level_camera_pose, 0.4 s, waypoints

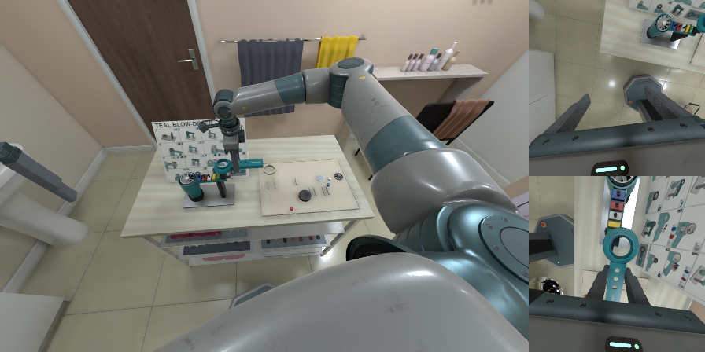R -112 543 487, 1 100 -1, -8 1 100, 36. L -465 310 165, 0 100 0, 91 0 41, 128. Base. Head -24 52. Camera 1585, 0 79 61, 100 0 0
R472636372501600499492501600036 L384578291500600500591500541128 B500500500 E500500

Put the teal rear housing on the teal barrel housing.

R437633364500600499492501600000 L384577291
